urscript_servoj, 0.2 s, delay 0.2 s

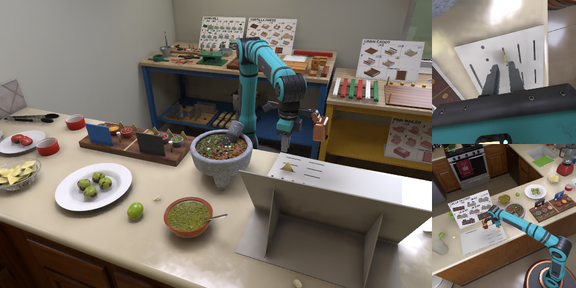R joints -52 4 88 0 88 -55, 460 501 117, 0 -1 -100, -96 -29 0, 18. Base. Camera 1301 983 738, -60 -59 -54, -68 73 -5
servoj([-0.9008, 0.0735, 1.5272, -0.0082, 1.5400, -0.9618])
rq_move(213)
set_base([0.000, 0.000, 0.0000])

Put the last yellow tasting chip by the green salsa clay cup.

servoj([-0.9214, 0.0918, 1.6360, -0.0032, 1.4084, -0.9415])
set_base([0.000, 0.000, -0.0001])
